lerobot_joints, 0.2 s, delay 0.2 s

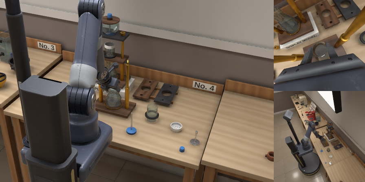R joints -10 39 123 -150 23 -14, 474 33 866, 62 -8 -78, -13 -99 0, 47. Torso joints 512. Base. Camera -970 -592 1878, 79 27 -55, 35 -94 4
{"j1.pos": -10.4, "j2.pos": 39.0, "j3.pos": 123.4, "j4.pos": -149.9, "j5.pos": 22.8, "j6.pos": -14.1, "grip.pos": 43, "t1.pos": 512.0, "forward.pos": 0.0, "left.pos": 0.0, "turn_left.pos": 0.0}

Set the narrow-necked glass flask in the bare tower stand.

{"j1.pos": -10.4, "j2.pos": 41.7, "j3.pos": 123.0, "j4.pos": -152.6, "j5.pos": 24.9, "j6.pos": -11.2, "grip.pos": 38, "t1.pos": 512.0, "forward.pos": 0.0, "left.pos": -0.3, "turn_left.pos": 0.0}
